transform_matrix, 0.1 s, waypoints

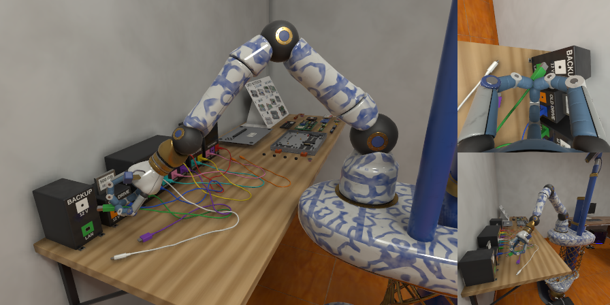R 610 377 119, 63 44 -64, 76 -54 37, 3, tips 0 -10 132, 7 4 130, -8 7 132. Base. Camera 42 841 494, 43 -83 -34, -89 -45 -4
matrix: 0.183 0.755 0.629 0.610 0.719 -0.539 0.438 0.377 0.670 0.373 -0.642 0.119; gripper: 0.003; thumb: 0.000 -0.010 0.132; index: 0.007 0.004 0.130; middle: -0.008 0.007 0.132
base: 0.000 0.000 0.000

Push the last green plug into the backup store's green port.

matrix: 0.073 0.774 0.629 0.605 0.689 -0.495 0.529 0.415 0.721 0.395 -0.569 0.138; gripper: 0.000; thumb: 0.000 -0.007 0.130; index: 0.006 0.005 0.130; middle: -0.007 0.004 0.131
base: 0.001 0.000 0.000
